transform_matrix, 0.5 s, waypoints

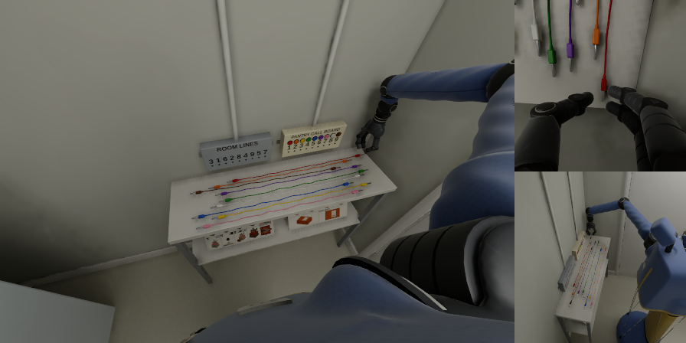R 661 -909 71, -1 1 -100, 99 -13 -1, 22, tips 0 -23 176, 15 21 178, -15 21 178. Base. Head -22 48. Camera 130 -41 791, 62 -25 -75, -37 -93 0
matrix: 0.131 0.991 -0.011 0.661 0.991 -0.131 0.005 -0.909 0.004 -0.012 -1.000 0.071; gripper: 0.022; thumb: 0.000 -0.023 0.176; index: 0.015 0.021 0.178; middle: -0.015 0.021 0.178
base: 0.000 0.000 0.000
head: -0.384 0.837

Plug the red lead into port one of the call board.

matrix: 0.136 0.991 -0.004 0.665 0.991 -0.136 0.001 -0.909 0.000 -0.004 -1.000 0.067
